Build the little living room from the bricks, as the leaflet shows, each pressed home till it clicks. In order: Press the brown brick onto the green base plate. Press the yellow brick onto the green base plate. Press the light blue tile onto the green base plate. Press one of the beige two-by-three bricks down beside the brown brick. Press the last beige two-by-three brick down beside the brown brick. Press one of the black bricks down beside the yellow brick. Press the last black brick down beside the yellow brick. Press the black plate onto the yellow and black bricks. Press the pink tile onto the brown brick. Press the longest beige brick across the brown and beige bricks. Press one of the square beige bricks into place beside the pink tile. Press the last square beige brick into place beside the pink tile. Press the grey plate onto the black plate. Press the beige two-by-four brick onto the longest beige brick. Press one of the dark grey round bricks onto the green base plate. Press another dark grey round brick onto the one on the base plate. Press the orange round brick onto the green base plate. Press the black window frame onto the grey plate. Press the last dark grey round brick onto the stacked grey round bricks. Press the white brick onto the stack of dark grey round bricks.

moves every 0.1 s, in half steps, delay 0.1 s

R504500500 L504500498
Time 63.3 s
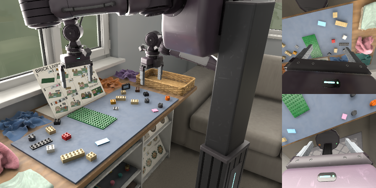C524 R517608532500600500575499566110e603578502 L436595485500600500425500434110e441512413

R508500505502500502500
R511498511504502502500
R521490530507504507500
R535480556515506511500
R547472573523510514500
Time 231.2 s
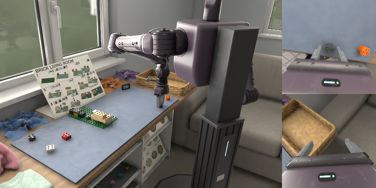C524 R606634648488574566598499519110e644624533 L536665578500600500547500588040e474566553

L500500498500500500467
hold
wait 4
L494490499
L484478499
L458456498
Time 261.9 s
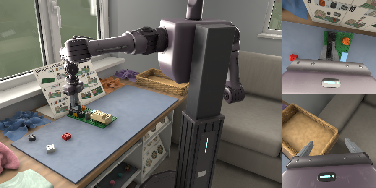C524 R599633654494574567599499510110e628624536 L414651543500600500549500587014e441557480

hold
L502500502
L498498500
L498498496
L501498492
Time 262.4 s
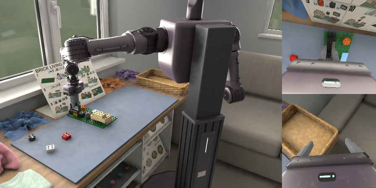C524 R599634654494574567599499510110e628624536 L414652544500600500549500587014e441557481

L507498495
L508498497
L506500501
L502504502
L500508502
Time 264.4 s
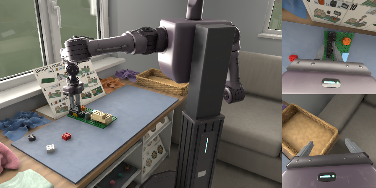C524 R599633654494574567599499510110e628624536 L414652543500600500549500587022e441557480

hold
L502496498
L502480498
L502466500
L502468498
L500480496
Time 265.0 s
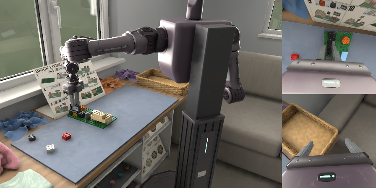C524 R599633654494574567599499510110e628624536 L414648543500600500549500587022e442557479

L500490498
hold
hold
L502498498500500500477
hold
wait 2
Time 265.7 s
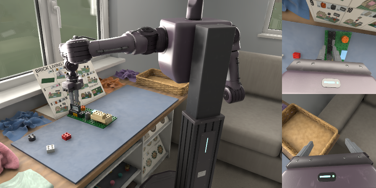C524 R599633654494574567599499510110e628624536 L414646543500600500549500587022e442557478

hold
hold
hold
L502502500
L502506500
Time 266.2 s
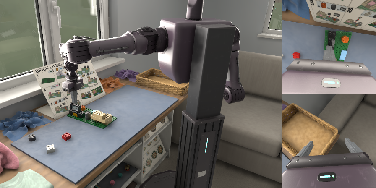C524 R599633654494574567599499510110e628624536 L414646543500600500549500587000e442557479

L502508498
L502510498
L502508498
L502510500
hold
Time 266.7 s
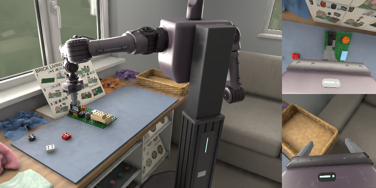C524 R600633654493574567599499510110e628624536 L414648543500600500549500587000e442557479

hold
L502504498
L502500498
L502498498
hold
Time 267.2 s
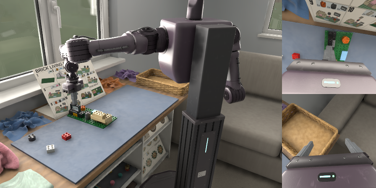C524 R599634654494574567599499510110e628624536 L414648543500600500549500587000e442557479

hold
L502492498
L500484496
L492472483502496500500
L479464464500490500540e512492475
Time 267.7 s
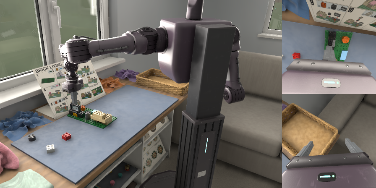C524 R599633654494574567599499510110e628624536 L414646542500600500549500587000e443557477

L462474434500484500540e515478469
Re502502502 L446492411500480500540e519466470
L435514399500476500540e516460477
L430532393500474502540e509472489
L428540391500474502537e502490498
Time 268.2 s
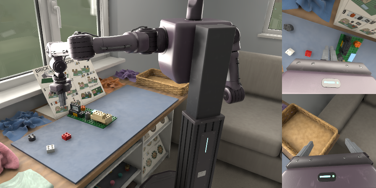C524 R599633654493574567599499510110e628624536 L400644521500600500532500595019e447549470

L430544391500474500500e495502506
L432544395500474502500
L437540402500476502500
L449532419500482502500
L463526440500486502500
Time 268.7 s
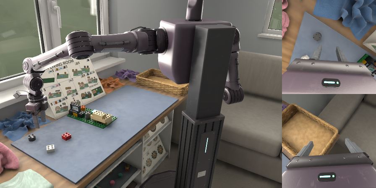C524 R599633654494574567599499510110e627625536 L381656492500600500509499600048e444551476

L479514464500490502500
L492504483
L499500494
hold
hold
